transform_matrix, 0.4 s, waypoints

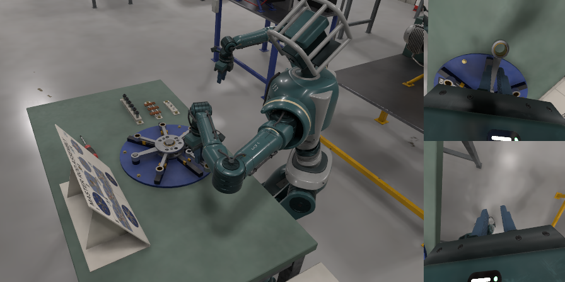R 469 -331 118, 16 -13 -98, -19 -98 10, 28. L 316 294 112, -1 0 -100, 43 90 0, 14. Base. Camera -67 1221 955, 27 -75 -60, -93 -37 4
right matrix: 0.969 -0.186 0.164 0.469 -0.166 -0.978 -0.129 -0.331 0.184 0.098 -0.978 0.118; gripper: 0.028
left matrix: -0.901 0.434 -0.006 0.316 0.434 0.901 0.003 0.294 0.007 0.000 -1.000 0.112; gripper: 0.014
base: 0.000 0.000 0.000

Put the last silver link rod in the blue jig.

right matrix: 0.969 -0.186 0.165 0.469 -0.166 -0.978 -0.130 -0.331 0.185 0.098 -0.978 0.118
left matrix: -0.905 0.426 0.000 0.359 0.426 0.905 -0.003 0.253 -0.002 -0.002 -1.000 0.076; gripper: 0.000
